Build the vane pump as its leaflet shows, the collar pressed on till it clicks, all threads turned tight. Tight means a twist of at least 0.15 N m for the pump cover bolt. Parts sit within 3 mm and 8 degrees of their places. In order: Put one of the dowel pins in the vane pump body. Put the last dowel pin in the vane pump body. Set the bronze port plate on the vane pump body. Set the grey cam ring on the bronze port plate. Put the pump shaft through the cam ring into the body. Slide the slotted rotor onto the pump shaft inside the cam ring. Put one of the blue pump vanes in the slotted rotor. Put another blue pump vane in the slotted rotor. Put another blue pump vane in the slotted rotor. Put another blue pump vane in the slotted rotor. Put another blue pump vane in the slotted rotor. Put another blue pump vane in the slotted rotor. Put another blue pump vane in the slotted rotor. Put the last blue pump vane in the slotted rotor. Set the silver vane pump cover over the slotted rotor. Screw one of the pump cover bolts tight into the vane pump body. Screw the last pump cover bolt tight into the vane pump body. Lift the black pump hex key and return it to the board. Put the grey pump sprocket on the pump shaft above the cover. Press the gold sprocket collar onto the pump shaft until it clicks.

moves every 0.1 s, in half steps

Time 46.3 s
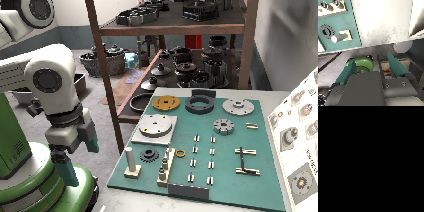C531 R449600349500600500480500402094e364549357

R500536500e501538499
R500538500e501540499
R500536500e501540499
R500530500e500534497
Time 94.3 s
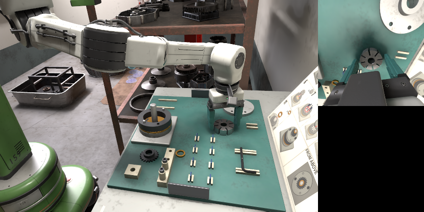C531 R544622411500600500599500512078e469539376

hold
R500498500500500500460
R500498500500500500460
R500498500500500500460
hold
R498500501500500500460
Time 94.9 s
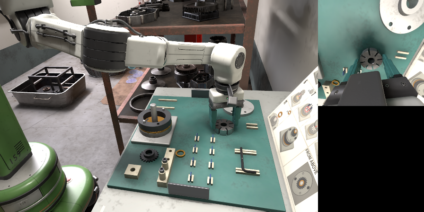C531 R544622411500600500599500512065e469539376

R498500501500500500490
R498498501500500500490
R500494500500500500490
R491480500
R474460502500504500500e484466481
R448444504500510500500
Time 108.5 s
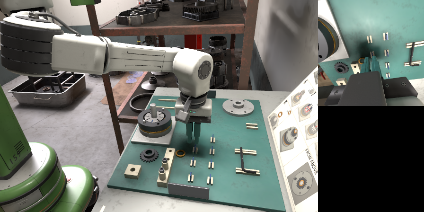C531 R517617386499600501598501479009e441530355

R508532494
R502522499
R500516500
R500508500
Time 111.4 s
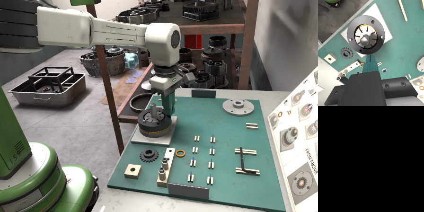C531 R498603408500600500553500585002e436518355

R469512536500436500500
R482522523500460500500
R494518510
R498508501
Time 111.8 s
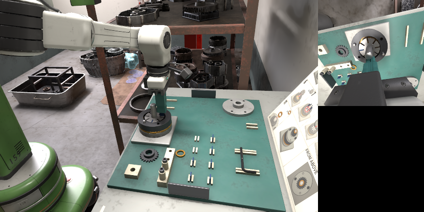C531 R494606413500600499523501597002e437520355

R500502500502500499500
R500500500
R500500500500500500500
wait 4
R500500500
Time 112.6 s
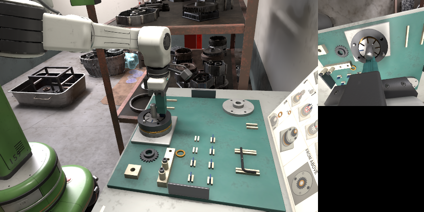C531 R494606413500600500523500597002e437521354

R500502500
R500506500
R500508500
R500512500
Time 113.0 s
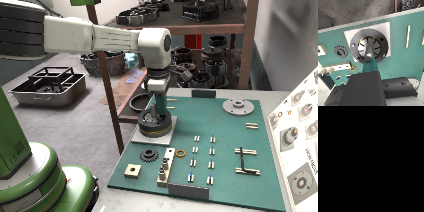C531 R494608413500600500523500597002e437522354

R500516500
R500516500
R500514500
hold
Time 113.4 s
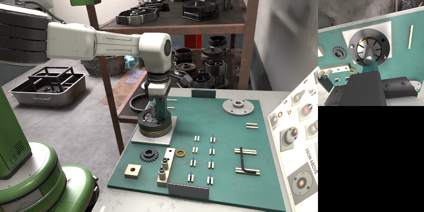C531 R494611413500600500523500597002e438524354

hold
R500500500
hold
hold
R498500501500500500510
R498500501500500500508
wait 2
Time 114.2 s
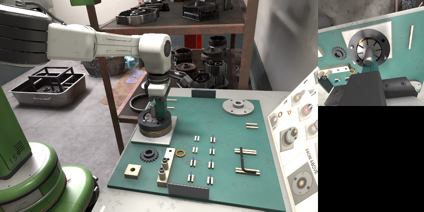C531 R494611413500600500523500597007e438524354

hold
hold
R500490500
R500474500
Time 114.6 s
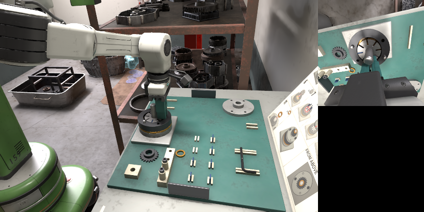C531 R494610413500600500523500597009e438524354

R511464494500514500500e500472504
R529466487500540500500e509476509
R555480476500570500500e519490510
R577500467500590500500e531510513
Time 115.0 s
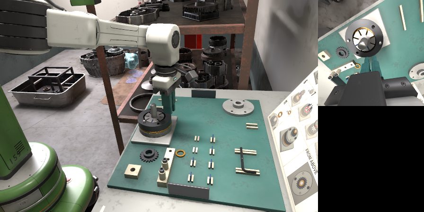C531 R502605410500600500555500583009e439520356

R592516459500600500500e542524516
R597526457500604500500e552532523
R597532457500606500500e554534526
R593534458499604498500e553534529
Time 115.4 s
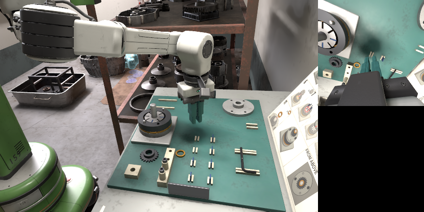C531 R522610401499600500597501522009e449526360

R578536464499590498500e545536526
R556540473499572498500e536536522
R533540485499546498500e523532515
R515534494499520498500e514522509
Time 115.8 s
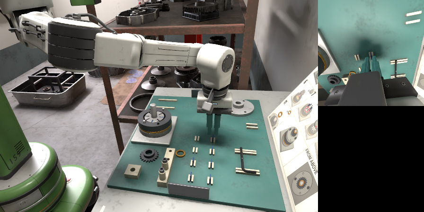C531 R533618397500600500597500478009e457533365

R502526499
R499518498
R498512501
R500504500
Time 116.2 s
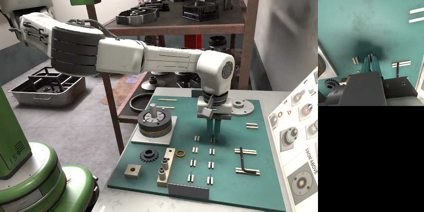C531 R533622397500600500597500477009e457536365

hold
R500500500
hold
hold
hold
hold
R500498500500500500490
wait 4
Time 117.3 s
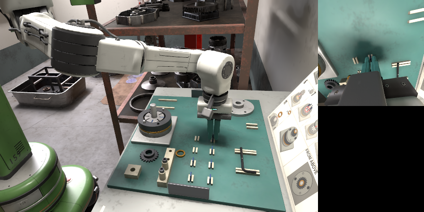C531 R533622397500600500597500477003e457536365

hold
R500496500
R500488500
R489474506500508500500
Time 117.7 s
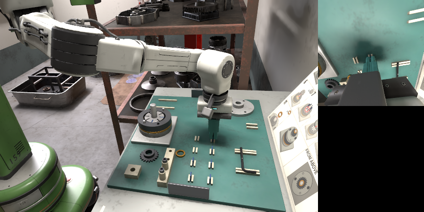C531 R533621397500600500597500477002e457535365

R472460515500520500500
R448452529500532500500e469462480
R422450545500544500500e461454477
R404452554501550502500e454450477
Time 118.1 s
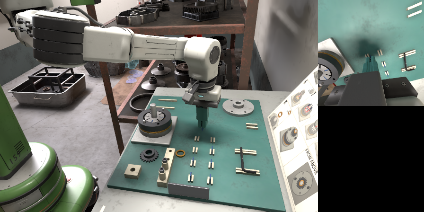C531 R523612402501600500590499457002e451528361

R397456558501552502500
R397462558501552502500
R401468556501552502500
R417484548501548502500e475480491
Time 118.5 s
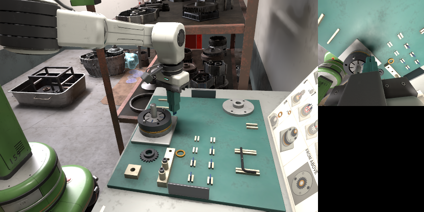C531 R502604414501600499568499427002e442520357

R440506536501536502500
R464518521501522502500
R485518510
R496510502500504500500
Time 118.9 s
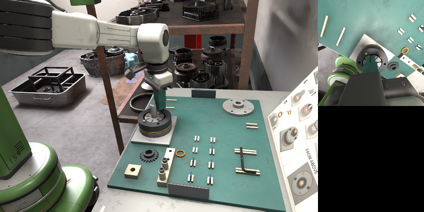C531 R493606419500600500553500415002e440521356

hold
hold
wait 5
R497500499
R497502499
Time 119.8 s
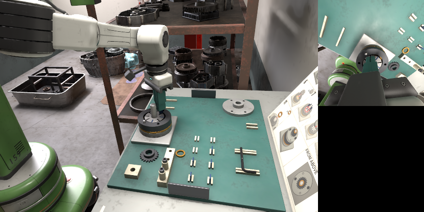C531 R493606418500600500553500415002e440521356

R497506499
R500508500
R500512500
R500516500
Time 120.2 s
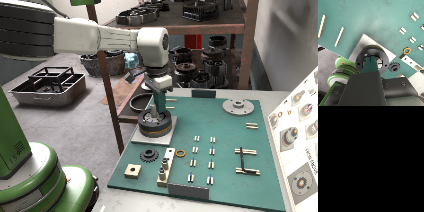C531 R492609418500600500553500415002e440523356

R500516500
R500514500
hold
hold
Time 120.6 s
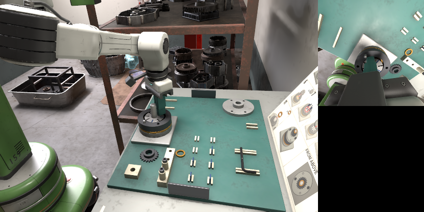C531 R493611418500600500553500415000e441525356

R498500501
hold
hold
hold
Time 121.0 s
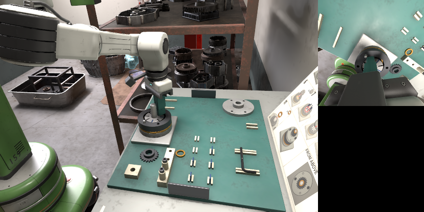C531 R492611418500600500553500415000e441525356

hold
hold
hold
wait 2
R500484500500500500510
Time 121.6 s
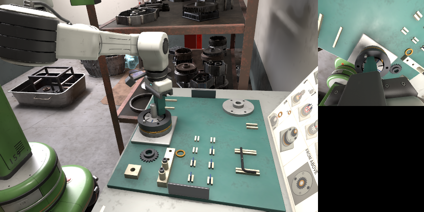C531 R492611418500600500553500415000e441525356

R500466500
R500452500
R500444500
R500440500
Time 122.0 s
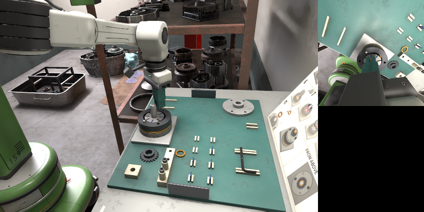C531 R492602418500600500553500415009e439519356

R502442495500498500500e487456505
R514458470500482500500
R527482443500466500500
R540514416500456500500
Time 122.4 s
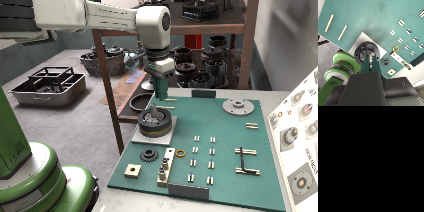C531 R495594412500600500563499422010e435513355

R550540400500450500500
R552554392500450500500e492542488
R550560393500450500500e498542492
R549562394500450500500e504544495
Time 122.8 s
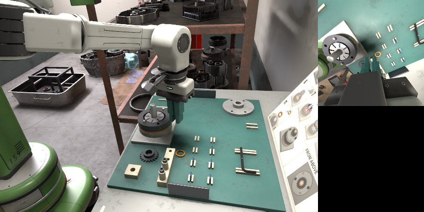C531 R506604391500600500586500449010e433522352

R545564400499452498500e511546499
R538560422497458499500
R527554448497468499500
R513544473499482498500
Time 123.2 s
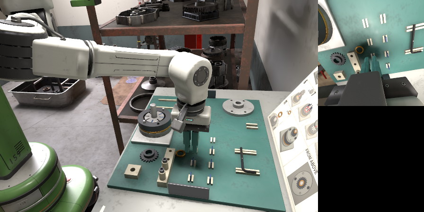C531 R514616375499600500597501477010e435531353

R504532491
R502522499
R501516502
R500508500
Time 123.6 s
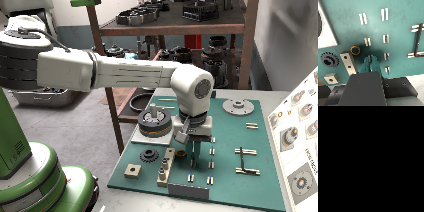C531 R515622373500600500598500479010e436535353

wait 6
R500500500500500500490
hold
hold
hold
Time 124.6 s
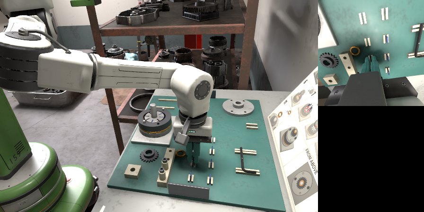C531 R515622373500600500598500479003e436535353

hold
hold
R500494500
R500486500
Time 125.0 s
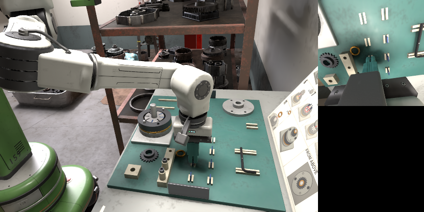C531 R515622373500600500598500479002e436535353

R499466503
R499440503e496456500
R496412509
R490390519
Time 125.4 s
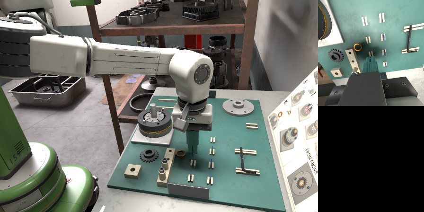C531 R515610374501600500598499479002e434527352

R478388541e481428503
R466400565
R454426589
R444456605501502502500e490458507
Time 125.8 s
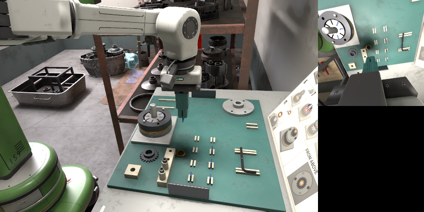C531 R508590387501600500598499479002e430514353

R440478614e504466512
R438496620e515478512
R439518617e526496511
R443540608501502502500e540512511
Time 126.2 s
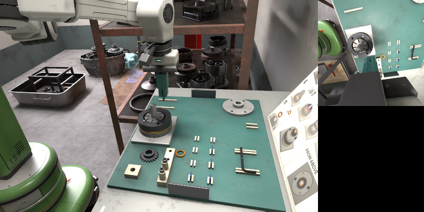C531 R495588410500600499598500478002e432509355

R456558581
R475568547
R490562519
R497546506
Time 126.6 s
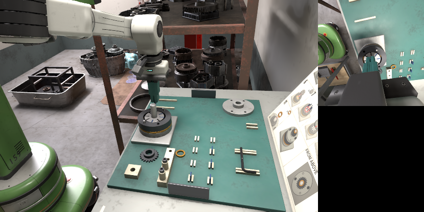C531 R488601422499600500597501477002e439517356

R498528501
R500520500
R502514499
hold
